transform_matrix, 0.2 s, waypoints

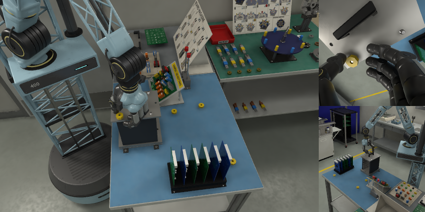R 525 211 229, -11 -6 -99, 88 46 -12, 44, tips 0 -71 175, 30 -2 169, 0 -4 168, -30 -2 169. Base. Camera 1076 29 928, -58 33 -75, 53 85 -4
matrix: -0.467 0.877 -0.110 0.525 0.884 0.463 -0.057 0.211 0.001 -0.124 -0.992 0.229; gripper: 0.044; thumb: 0.000 -0.071 0.175; index: 0.030 -0.002 0.169; middle: 0.000 -0.004 0.168; ring: -0.030 -0.002 0.169
base: 0.000 0.000 0.000

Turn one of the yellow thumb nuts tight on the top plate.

matrix: -0.459 0.881 -0.112 0.537 0.888 0.456 -0.057 0.229 0.001 -0.126 -0.992 0.229; gripper: 0.038; thumb: 0.000 -0.064 0.176; ring: -0.030 -0.001 0.169
